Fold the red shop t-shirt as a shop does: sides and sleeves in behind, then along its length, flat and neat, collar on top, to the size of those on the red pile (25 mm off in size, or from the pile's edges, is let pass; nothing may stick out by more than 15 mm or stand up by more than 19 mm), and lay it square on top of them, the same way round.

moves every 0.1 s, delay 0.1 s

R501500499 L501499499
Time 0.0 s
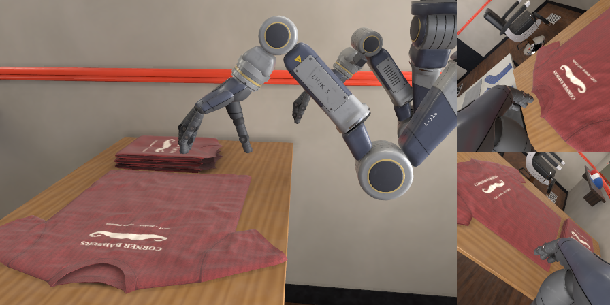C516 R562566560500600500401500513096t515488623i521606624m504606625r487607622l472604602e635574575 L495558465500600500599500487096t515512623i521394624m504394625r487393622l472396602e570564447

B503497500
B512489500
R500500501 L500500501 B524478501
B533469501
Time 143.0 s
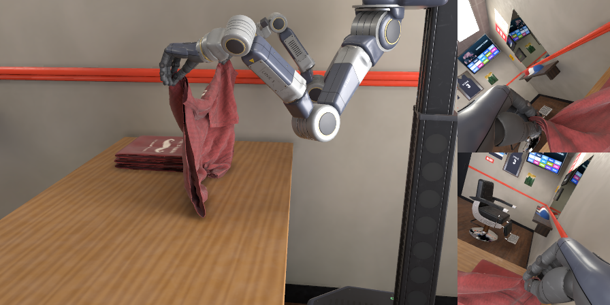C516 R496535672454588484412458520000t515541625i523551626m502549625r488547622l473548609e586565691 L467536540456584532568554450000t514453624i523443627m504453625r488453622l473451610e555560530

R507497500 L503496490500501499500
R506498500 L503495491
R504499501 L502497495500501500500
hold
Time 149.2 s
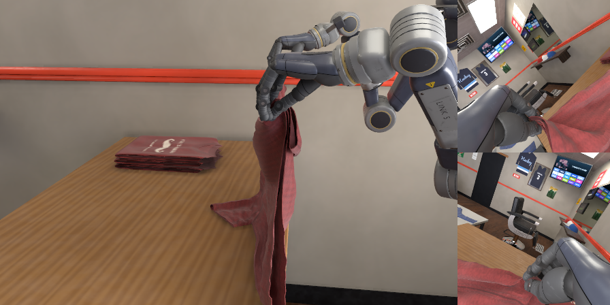C516 R536535574456587477410457510000t515541625i523551626m502549625r488547622l473548609e617570597 L520535432455584530571554454000t514453624i523443627m504453625r488453622l473451610e602562431

R521501515 L516500509500504500500
R521501515500500501500 L517500509500504500500
R521501515499500501500 L516500509500503500500
R522501515 L516500509500503500500
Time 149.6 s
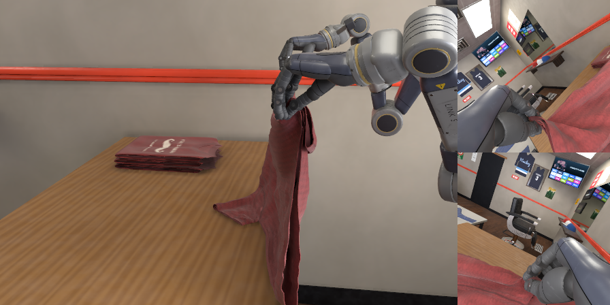C516 R544535580455586476411456510000t515541625i523551626m502549625r488547622l473548609e624573596 L527536436457584532568554450000t515453624i523443627m504453625r488453622l473451610e604564433

R521501515 L516500509501503500500
R520501515500500501500 L516500508501504500500
R520501514 L515500508500504501500
R519501513499500500500 L514500508500503500500
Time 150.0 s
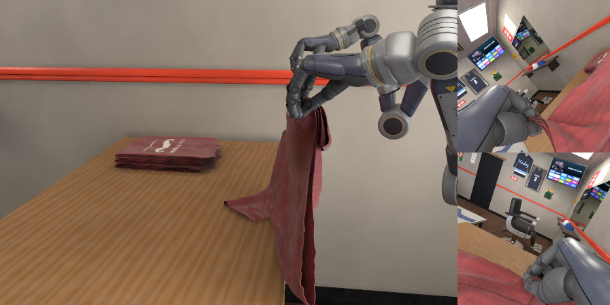C516 R553536586454585476411455510000t515541625i523551626m502549625r488547622l473548609e630576596 L533536439458584534565554447000t515453624i523443627m504453625r488453622l473451610e607567435

R517500512499500500500 L513500507500502500500
R515500511 L512500506500502500500
R514501510 L511500506500503500500
R513501509 L510500505
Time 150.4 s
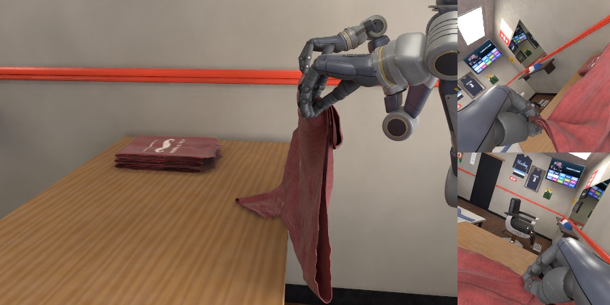C516 R560537591454585475411455511000t515541625i523551626m502549625r488547622l473548609e634577595 L538536442459584536563554445000t515453624i523443627m504453625r488453622l473451610e608568436

R510500507500500501500 L508500504500501500500
R506499504 L505499502500501500500
hold
hold
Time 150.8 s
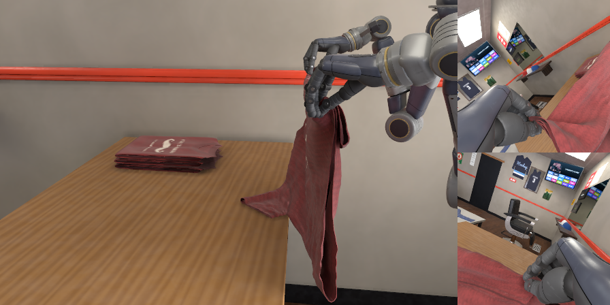C516 R562537592453585475412454511000t515541625i523551626m502549625r488547622l473548609e635577595 L540537443460584537562554444000t515453624i523443627m504453625r488453622l473451610e609569436

hold
hold
hold
hold
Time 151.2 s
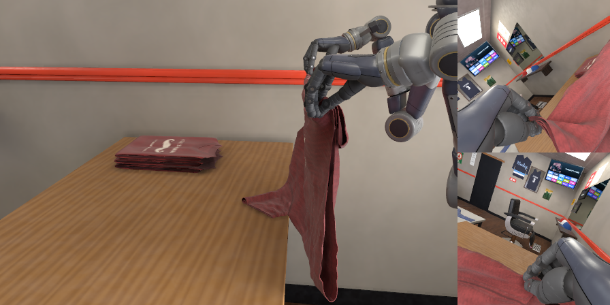C516 R562537592453585475412454511000t515541625i523551626m502549625r488547622l473548609e635577595 L540537443460584537562554444000t515453624i523443627m504453625r488453622l473451610e609569436

hold
hold
hold
hold
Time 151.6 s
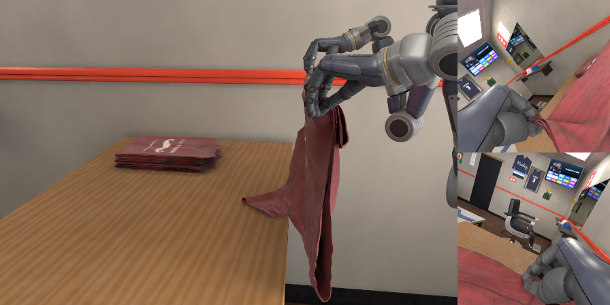C516 R562537592453585475412454511000t515541625i523551626m502549625r488547622l473548609e635577595 L540537443460584537562554444000t515453624i523443627m504453625r488453622l473451610e609569436

hold
hold
hold
hold
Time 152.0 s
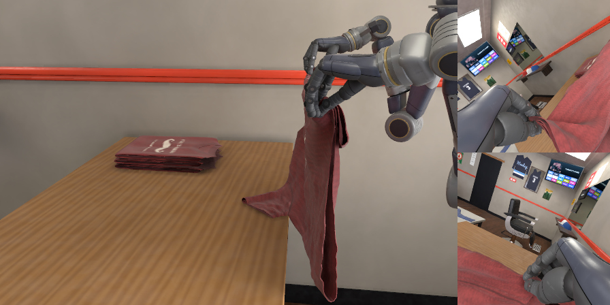C516 R562537592453585475412454511000t515541625i523551626m502549625r488547622l473548609e635577595 L540537443460584537562554444000t515453624i523443627m504453625r488453622l473451610e609569436

hold
R502498501 L501498500
R502495501e501495502 L501494500e501495499
R501489501e502489501 L502489500e501489499
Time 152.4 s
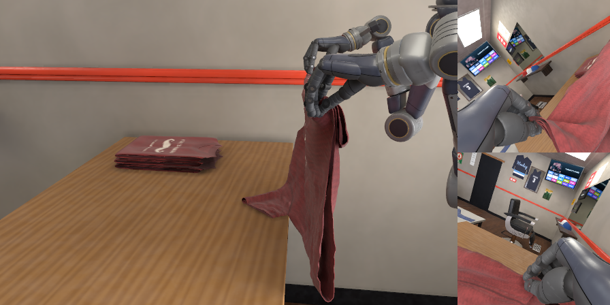C516 R562536592453585475412454511000t515541625i523551626m502549625r488547622l473548609e635576595 L540536443460584537562554444000t515453624i523443627m504453625r488453622l473451610e609568436

R501483501e501483500 L502483500e501483500
R502478501e498479502 L502478500e499479500
R502474500e495476505 L501474500e497477498
R501475500e496477505 L501475501e498477498
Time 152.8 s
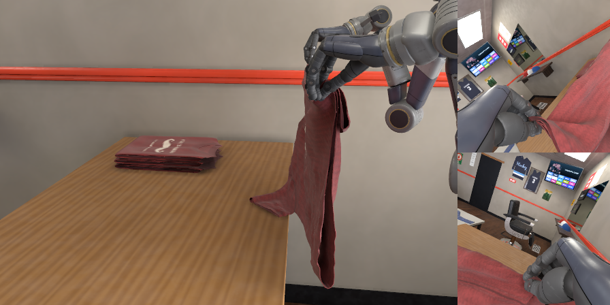C516 R562526592453585475412454511000t515541625i523551626m502549625r488547622l473548609e634568596 L540526443460584537562554444000t515453624i523443627m504453625r488453622l473451610e609559435

R501478501e498479502 L501478501e499479499
R502480501e499480500 L502479500e500480500
R502479500e499480500 L502479500e500480500
R502480500e501480499 L501480500e500480500
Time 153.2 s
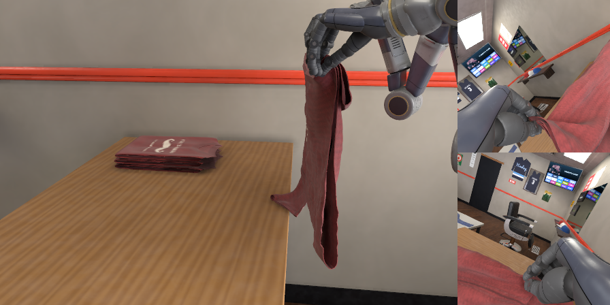C516 R562517592453585475412454511000t515541625i523551626m502549625r488547622l473548609e634558597 L540517443460584537562554444000t515453624i523443627m504453625r488453622l473451610e608550435

R501480501e501480500 L501480500e500480500
R501479501e500480501 L502479500e500480500
R502479501e499479501 L502478500e499479500
R502480501e499480500 L501479500e499480500
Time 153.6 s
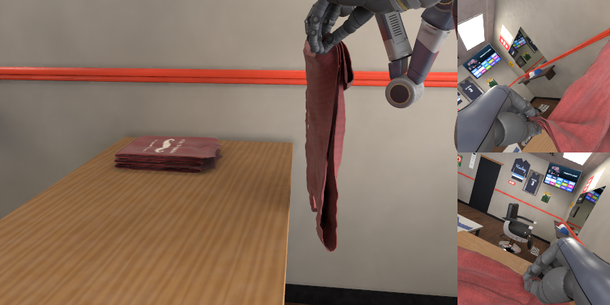C516 R562508592453585475412454511000t515541625i523551626m502549625r488547622l473548609e634549597 L540508443460584537562554444000t515453624i523443627m504453625r488453622l473451610e608541435

R502480501e499480500 L501480500e500480500
R501481500e501480499 L501480500e500481501
R501479500e500480500 L502479500e500480500
R502479501e499480500 L502479500e500480500
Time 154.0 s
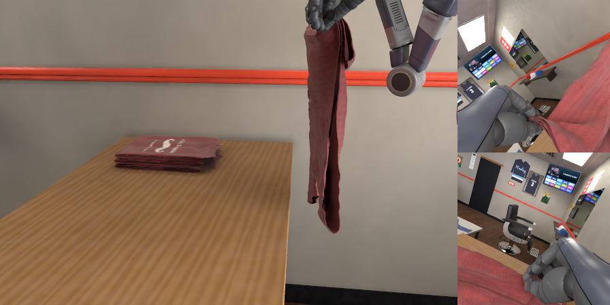C516 R562499592453585475412454511000t515541625i523551626m502549625r488547622l473548609e634541597 L540499443460584537562554444000t515453624i523443627m504453625r488453622l473451610e608532435

R502480501e500480500 L502479500e500480500
R502483501e503481497 L501482501e501481502
R502487501e506484493 L501487501e503484504
R501493501e504491495 L502493500
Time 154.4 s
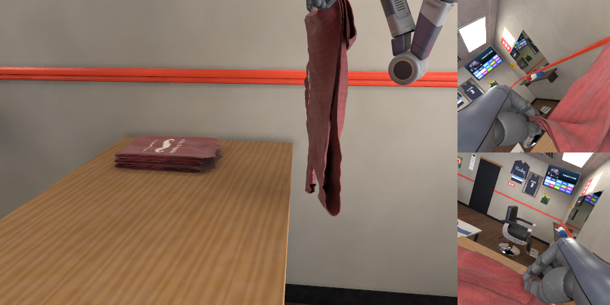C516 R562492593453585475412454511000t515541625i523551626m502549625r488547622l473548609e635533595 L540492443460584537562554444000t515453624i523443627m504453625r488453622l473451610e609524436

R501497500500500500500
L501499500
hold
hold
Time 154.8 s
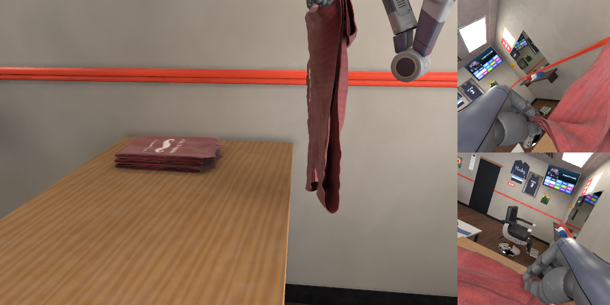C516 R562492592453585475412455511000t515541625i523551626m502549625r488547622l473548609e635532595 L540492443460584537562554444000t515453624i523443627m504453625r488453622l473451610e609524436

R502499501
hold
hold
hold
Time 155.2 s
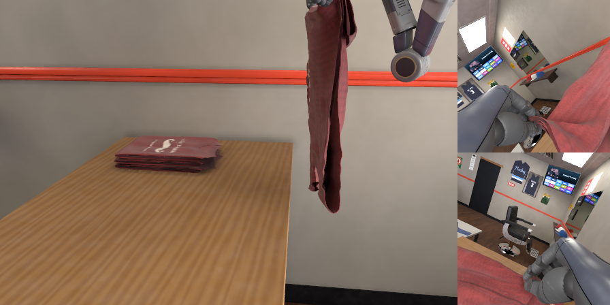C516 R562492592453585475412455511000t515541625i523551626m502549625r488547622l473548609e635532595 L540492443460584537562554444000t515453624i523443627m504453625r488453622l473451610e609524436

hold
hold
hold
hold
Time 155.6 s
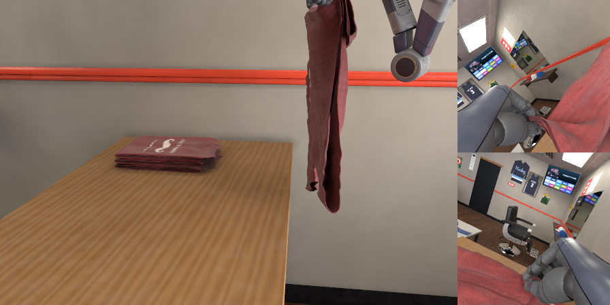C516 R562492592453585475412455511000t515541625i523551626m502549625r488547622l473548609e635532595 L540492443460584537562554444000t515453624i523443627m504453625r488453622l473451610e609524436

hold
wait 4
R502501501 L502501500
R502505501e500506500 L502505500e500506500
R502510501e499511502 L502510500e499511499
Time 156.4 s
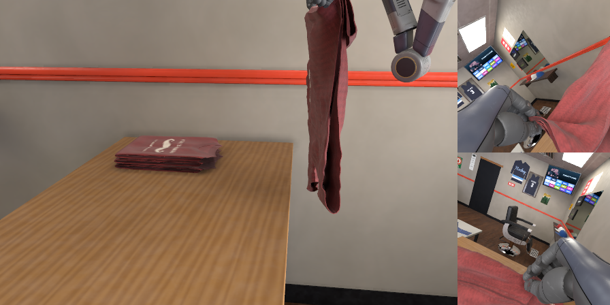C516 R562493592453585475412455511000t515541625i523551626m502549625r488547622l473548609e636533595 L540493443460584537562554444000t515453624i523443627m504453625r488453622l473451610e610525436

R501514500e498516502 L501514500e499516499
R501518500e499518500 L501517500e499518499
R501522501e502521498 L501521500e501521501
R502524501e504522496 L502524500e502522502
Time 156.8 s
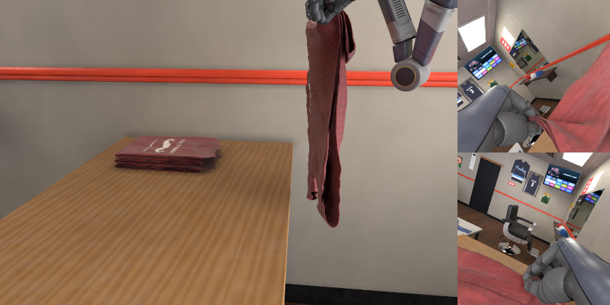C516 R562501592453585475412455511000t515541625i523551626m502549625r488547622l473548609e636541594 L540501443460584537562554444000t515453624i523443627m504453625r488453622l473451610e610533436

R502523501e502522497 L502522500e501522502
R502520501e499520500 L502519500e499520500
R501518500e499520501 L501518501e499520499
R501519500e499520501 L501519501e500520500
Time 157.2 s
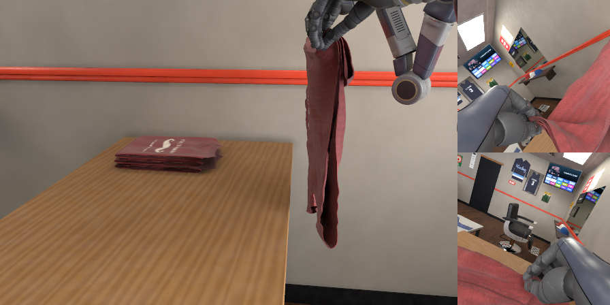C516 R562511592453585475412455511000t515541625i523551626m502549625r488547622l473548609e637551593 L540511443460584537562555444000t515453624i523443627m504453625r488453622l473451610e610542437

R502520501e500520500 L501520500e500520500
R502519501e499520501 L502519500e499520500
R502519501e499520501 L502519500e499520500
R502519500e499520501 L502519500e499520499
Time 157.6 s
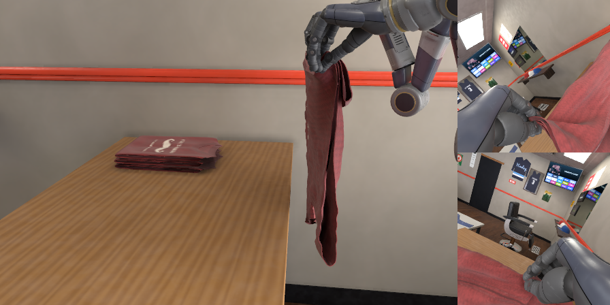C516 R562520593453585475412455511000t515541625i523551626m502549625r488547622l473548609e637560593 L540520443460584537562554444000t515453624i523443627m504453625r488453622l473451610e610551437

R501520500e500520500 L501519500e500520500
R501519501e500519501 L501519500e500519500
R501518501e499519501 L501518500e499519500
R502517501e498519502 L501517500e499519499
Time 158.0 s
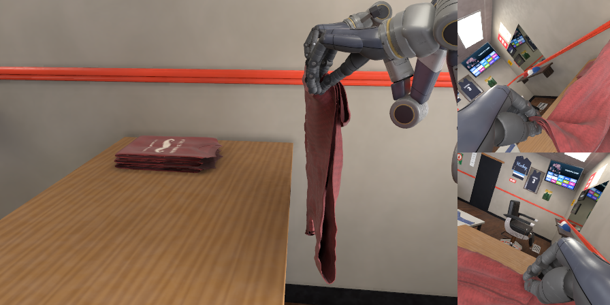C516 R562530592453585475412455511000t515541625i523551626m502549625r488547622l473548609e637568593 L540530443460584537562555444000t515453624i523443627m504453625r488453622l473451610e610560437

R502519501e499520501 L501518500e500520499
R501520501e500521500 L502520500e500520500
R501520500e500520500 L502520500e500521501
R502519500e500520500 L501519500e500520500
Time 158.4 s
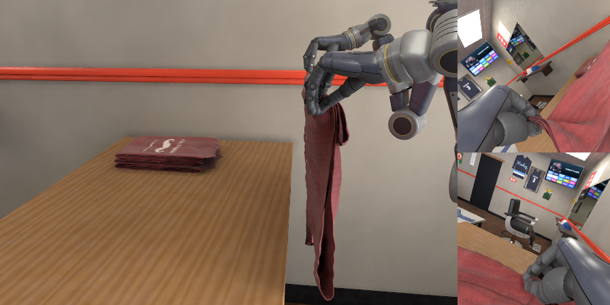C516 R562538592453585475412455511000t515541625i523551626m502549625r488547622l473548609e637577593 L540538443460584537562554444000t515453624i523443627m504453625r488453622l473451610e610569437

R502519501e499520500 L501518500e499519499
R501519501e499520501 L502518500e499520500
R501519500e499520501 L502519500e499520500
R501519501e499520501 L501519501e500520500
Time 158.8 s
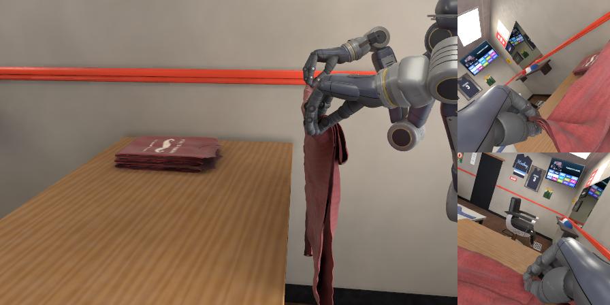C516 R562547592453585475412455511000t515541625i523551626m502549625r488547622l473548609e637586593 L540546443460584537562554444000t515453624i523443627m504453625r488453622l473451610e610578437

R502519501e499520501 L501519500e500520499
R502518501e499520502 L501518500e499519499
R501515500e497518505 L501515500e498518498
R501512500e494515507 L501511500e497515497
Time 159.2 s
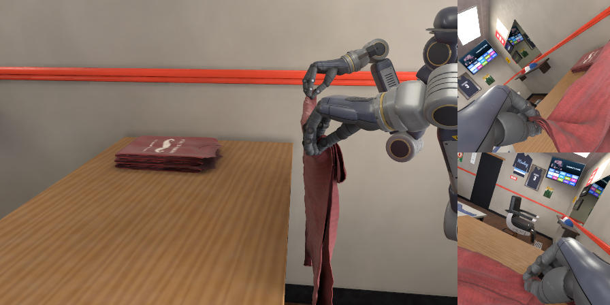C516 R562555592453585475412454511000t515541625i523551626m502549625r488547622l473548609e636595594 L540555443460584537562554444000t515453624i523443627m504453625r488453622l473451610e610586437

R501507501e496510504 L502507500e498510498
Re499503501
R502500501
hold
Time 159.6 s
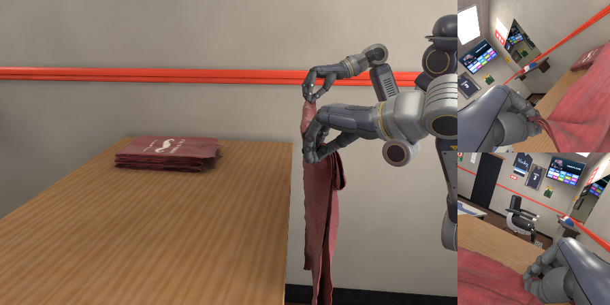C516 R562556593453585475412455511000t515541625i523551626m502549625r488547622l473548609e635597595 L540556443460584537562554444000t515453624i523443627m504453625r488453622l473451610e609589436

hold
hold
hold
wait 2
L501499500 B501500500
